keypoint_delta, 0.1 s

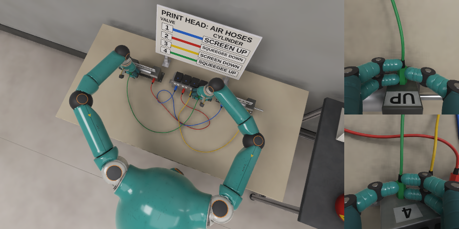R 138 1200 400, -24 97 8, -92 -25 30, 4, tips 0 -12 130, 12 8 131, -12 10 131. L -241 1201 541, 0 100 -1, -92 0 40, 4, tips 0 12 130, 12 -7 131, -12 -10 131. Base. Camera 1238, -1 97 25, 100 1 0

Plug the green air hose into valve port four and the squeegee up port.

R500500499495499502504501499t500499498i500504498m500503498 L500500499504500498496500502t500499498i500497498m500499498 B500500500
